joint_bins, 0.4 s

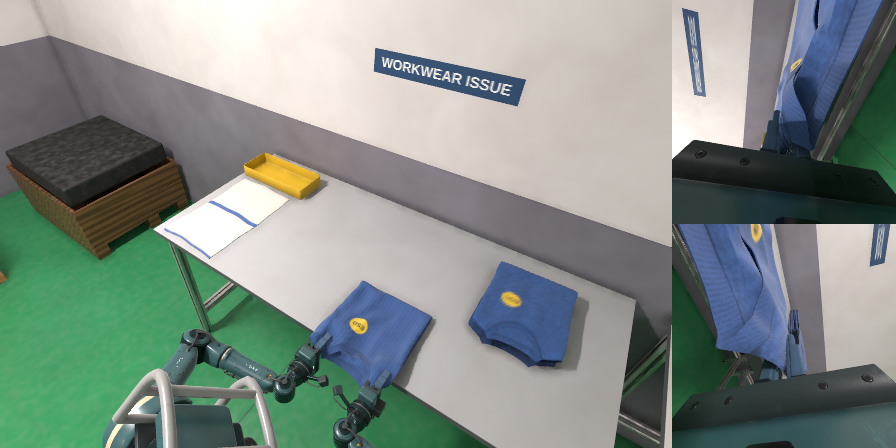R joints 58 37 -89 116 -27 -80 4, 548 -115 842, 100 -2 -8, 8 0 100, 7. L joints 57 35 -89 113 -29 -80 4, 551 100 839, 100 0 -6, -6 1 -100, 9. Torso joints 257. Base. Camera 6 -318 1923, 61 44 -66, 58 -81 0

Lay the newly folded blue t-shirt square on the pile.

144 130 144 138 169 126 107 11 147 130 140 139 170 124 109 13 127 128 128 128
